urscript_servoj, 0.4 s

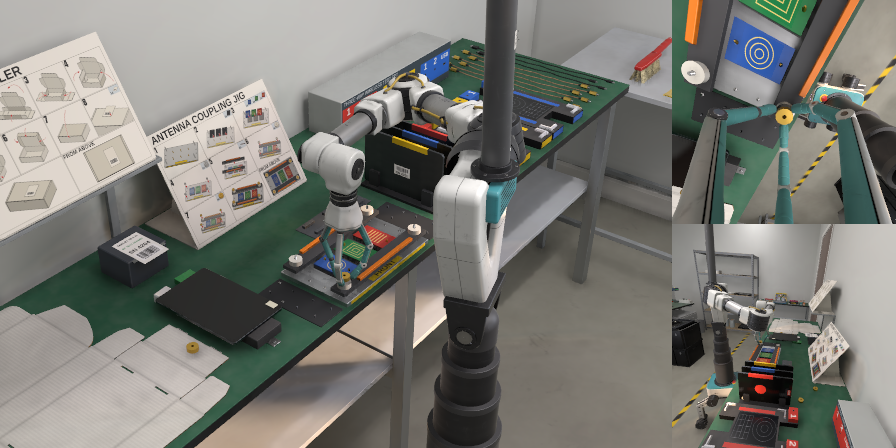R joints 79 47 -87 128 -102 91 101, 334 -110 52, -1 0 -100, -94 34 0, 27, tips 0 -20 199, 17 9 199, -17 10 199. Torso joints 337. Base. Camera -357 1533 1368, 33 -77 -55, -92 -39 0
servoj([1.3729, 0.8233, -1.5106, 2.2423, -1.7744, 1.5850, 1.7562])
rq_move(216)
set_thumb([0.000, -0.020, 0.199])
set_index([0.017, 0.009, 0.199])
set_middle([-0.017, 0.010, 0.199])
set_torso([0.337])
set_base([0.000, 0.000, 0.0000])

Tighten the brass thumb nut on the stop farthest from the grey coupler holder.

servoj([1.4353, 0.8212, -1.5822, 2.2402, -1.7585, 1.5421, 0.6449])
rq_move(213)
set_thumb([0.000, -0.021, 0.199])
set_index([0.019, 0.010, 0.199])
set_middle([-0.019, 0.011, 0.199])
set_base([0.000, 0.000, 0.0001])
